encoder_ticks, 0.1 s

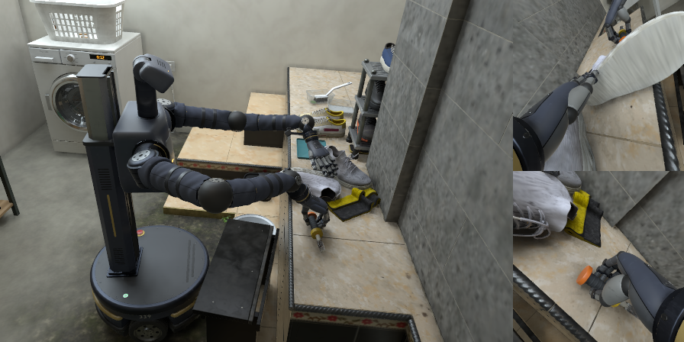R joints 109 51 -118 94 71 -47 50, 638 -271 697, 3 0 -100, 100 7 3, 20, tips 15 30 124, 21 65 125, 4 65 125, -12 63 122, -28 63 109. L joints 78 10 -55 36 95 -69 -55, 720 36 712, 6 -20 -98, -32 93 -20, 30, tips 55 -104 74, 27 -145 95, 4 -153 102, -18 -145 97, -40 -123 85. Torso joints 399. Base. Camera 270 -1307 1564, 12 84 -53, 99 -11 6
3286,2623,700,3120,2860,1515,2618,20,15,30,124,21,65,125,4,65,125,-12,63,122,-28,63,109,2940,2161,1421,2460,3134,1267,1417,30,55,-104,74,27,-145,95,4,-153,102,-18,-145,97,-40,-123,85,399,0,0,2048

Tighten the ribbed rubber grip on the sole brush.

3275,2660,703,3109,2968,1616,2380,6,15,40,121,20,59,123,4,62,124,-12,61,121,-28,63,109,2939,2160,1419,2460,3132,1267,1417,31,54,-104,74,28,-148,89,4,-154,102,-18,-145,97,-40,-122,85,400,0,0,2048
